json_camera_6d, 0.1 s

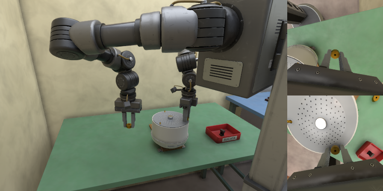R 218 114 891, 1 94 35, 49 -31 82, 33. L -66 132 792, 0 94 35, -98 -6 18, 25. Base. Camera 596, 0 -94 -35
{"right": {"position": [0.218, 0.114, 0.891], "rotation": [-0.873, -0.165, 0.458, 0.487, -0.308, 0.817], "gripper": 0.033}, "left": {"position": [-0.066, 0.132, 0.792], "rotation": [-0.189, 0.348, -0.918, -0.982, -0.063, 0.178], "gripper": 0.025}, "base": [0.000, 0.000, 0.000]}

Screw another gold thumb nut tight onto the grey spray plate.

{"right": {"position": [0.218, 0.113, 0.890], "rotation": [-0.999, 0.016, -0.028, -0.032, -0.350, 0.936], "gripper": 0.033}, "left": {"position": [-0.066, 0.132, 0.791], "rotation": [-0.189, 0.349, -0.918, -0.982, -0.063, 0.178], "gripper": 0.000}, "base": [0.000, 0.000, 0.000]}
